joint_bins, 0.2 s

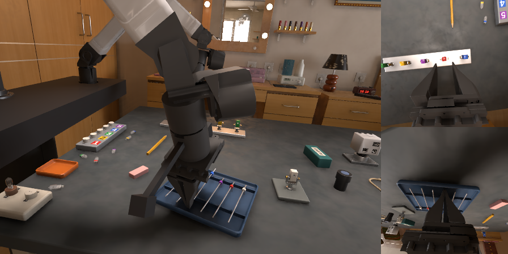R joints 8 43 96 26 73 -55, 495 -224 758, 19 32 -93, -90 43 -3, 0. L joints -3 44 83 60 66 76, 460 211 840, -10 -42 -90, -98 18 3, 34. Camera 501 -540 1015, -3 94 -34, 100 6 6

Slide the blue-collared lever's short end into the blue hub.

128 122 124 138 128 128 0 128 128 128 128 128 128 114
